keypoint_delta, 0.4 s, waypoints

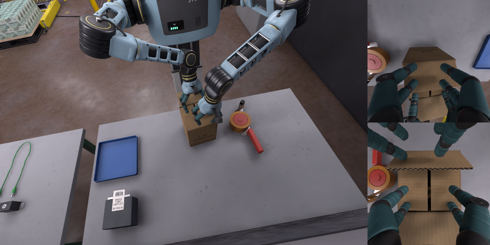R -15 619 468, 10 93 -35, -96 0 -27, 76, tips 19 -46 131, 19 46 131, -19 47 131, -19 -46 131. L 24 590 379, -19 98 3, -95 -18 -26, 43, tips 19 30 131, 19 -30 131, -19 -30 131, -19 30 131. Base. Camera 817, -10 85 52, 99 11 0

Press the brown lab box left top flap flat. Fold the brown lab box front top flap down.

R497503499505499500496499498t500499499i500501500m500504500r500502501 L496528513500500503500500503t500500501i500500500m500500500r500500500 B500500500
